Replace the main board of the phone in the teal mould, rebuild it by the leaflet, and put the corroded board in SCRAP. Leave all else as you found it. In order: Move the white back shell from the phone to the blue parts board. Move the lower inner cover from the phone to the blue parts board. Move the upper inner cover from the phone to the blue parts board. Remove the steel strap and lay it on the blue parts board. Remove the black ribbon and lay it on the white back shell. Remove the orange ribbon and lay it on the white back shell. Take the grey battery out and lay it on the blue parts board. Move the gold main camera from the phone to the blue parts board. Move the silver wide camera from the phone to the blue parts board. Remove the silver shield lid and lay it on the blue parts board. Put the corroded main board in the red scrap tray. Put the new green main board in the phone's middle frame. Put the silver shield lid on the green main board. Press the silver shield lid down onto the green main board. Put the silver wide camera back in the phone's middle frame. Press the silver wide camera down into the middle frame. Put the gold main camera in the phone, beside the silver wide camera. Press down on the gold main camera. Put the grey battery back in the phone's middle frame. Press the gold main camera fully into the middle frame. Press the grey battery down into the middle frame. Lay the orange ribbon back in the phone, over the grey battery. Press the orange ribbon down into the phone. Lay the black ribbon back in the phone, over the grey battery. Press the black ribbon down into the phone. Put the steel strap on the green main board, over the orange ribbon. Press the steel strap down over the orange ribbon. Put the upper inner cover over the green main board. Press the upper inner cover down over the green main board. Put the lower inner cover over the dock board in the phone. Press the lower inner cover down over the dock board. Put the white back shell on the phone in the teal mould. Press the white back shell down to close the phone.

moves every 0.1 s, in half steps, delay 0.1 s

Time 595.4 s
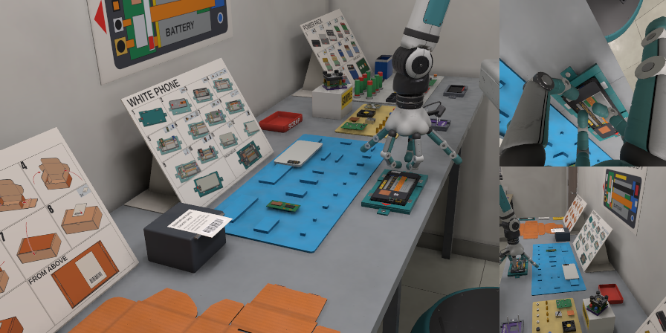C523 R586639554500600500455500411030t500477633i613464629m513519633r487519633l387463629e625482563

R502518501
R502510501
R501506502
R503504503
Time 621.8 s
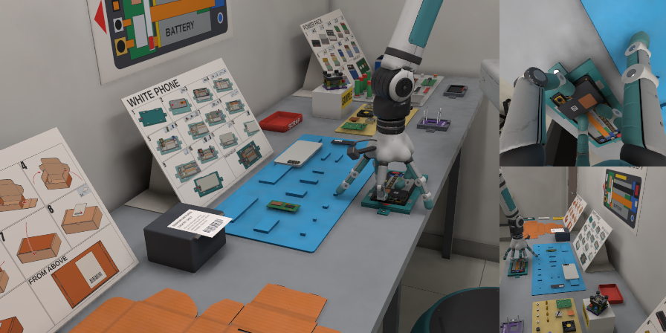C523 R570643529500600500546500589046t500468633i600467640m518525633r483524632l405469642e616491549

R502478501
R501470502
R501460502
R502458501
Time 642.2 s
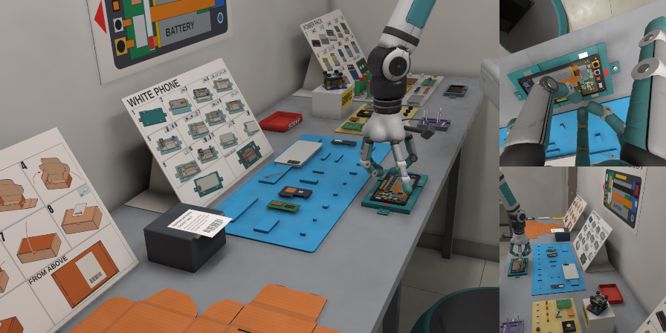C523 R570634533501600497401501515015t500484633i613463629m509513633r491512633l388463630e622485555

hold
hold
hold
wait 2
R502514501
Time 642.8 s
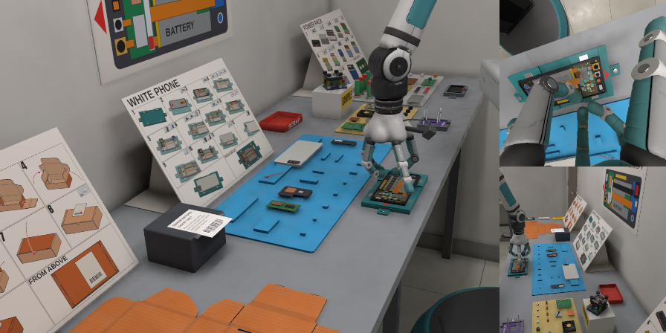C523 R571634533501600496401502515015t500484633i613463629m509513633r491512633l388463630e622485555

R502530501
R502538501
R502536501
R501528502
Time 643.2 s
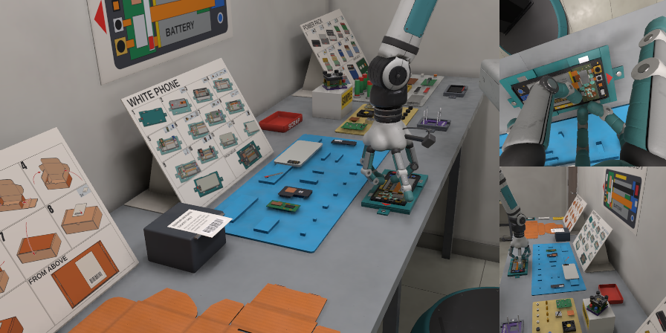C523 R571639533502600496401502515015t500484633i613463629m509513633r491512633l388463630e617488553

R501518502
R501510502
R502506501
hold
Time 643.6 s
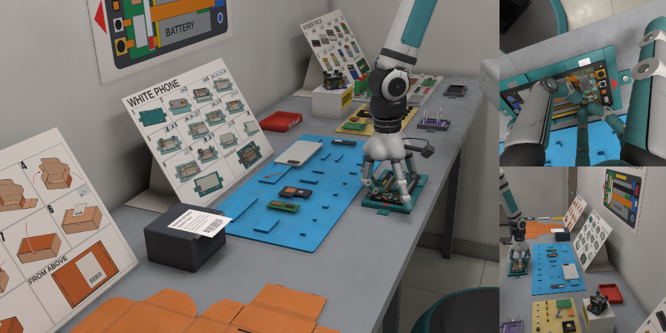C523 R571644533502600496401502516015t500485632i613463629m509513633r491512632l387463629e614491552

Rl501500501
hold
hold
Rt500503501m498497500r502498501l500500499
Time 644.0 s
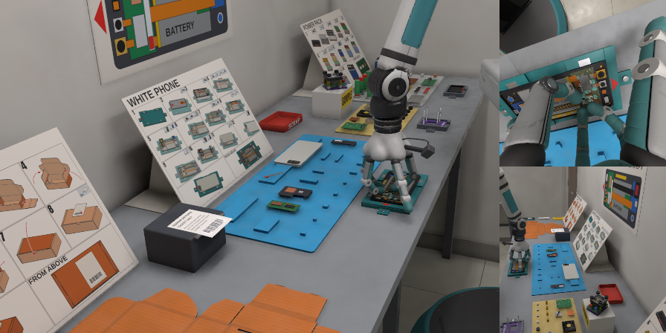C523 R571644533501600497401502515014t500485632i613463629m509513633r491512632l388463630e614491552

R502500501t500504501m497496500r503497501
Rt500504501m497496500r503497501
R502500501500500500500t500505500m497496500r503496500
Rt500500499m497496500r503496500
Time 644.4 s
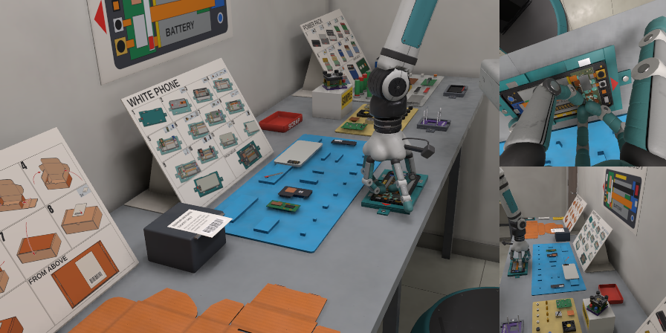C523 R571644533502600497401502515007t500488633i613463629m507509633r493509633l389464631e614491552

Rt500501499m499499499r501499499
Rt500503497i499500500m498498497r502498497l499500499
Rt500506496i497501503m497498496r503498496l501501501
Rt500507496i494502506m496496496r504496496l505502504
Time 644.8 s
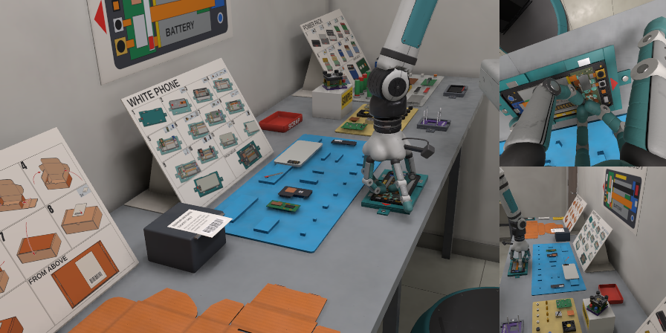C523 R571644533502600497401502515007t500488633i611464631m507509633r493509633l389464631e614491552

Ri493502506m496495496l507502506
Ri493502505l508503507
Ri494502505l508503507
hold
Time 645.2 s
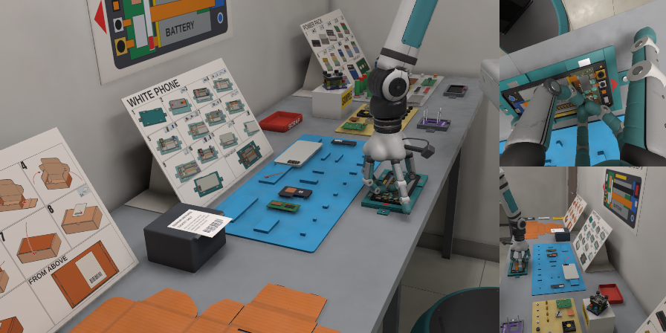C523 R571644533502600498401502516007t500489633i603466638m507509633r493509633l391465633e614491552

R501500502i495502504l509503507
R501498502i497501502
R501496502
R500496500
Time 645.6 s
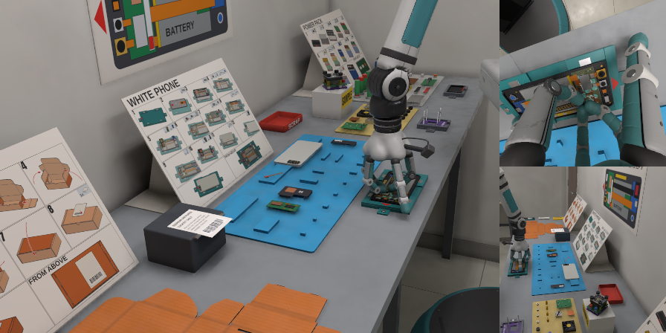C523 R571644533502600498401503516005t500490633i598468641m507508633r494508632l393465634e614491552

R500496500t500505496i502499498l507502505
R500492500
R502486501
R502478501l506502504
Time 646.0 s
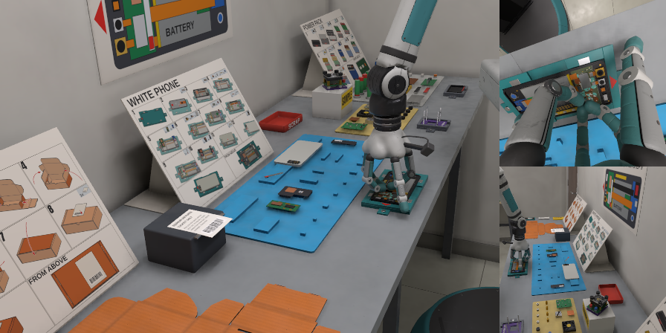C523 R570643533502600497401502515005t500490633i595469643m507508633r494508632l397466637e615491552

R502470501l506502504
R502460501i505499497l506502504
R503456503t500504497m497496497r503497497l506502504
R503470503
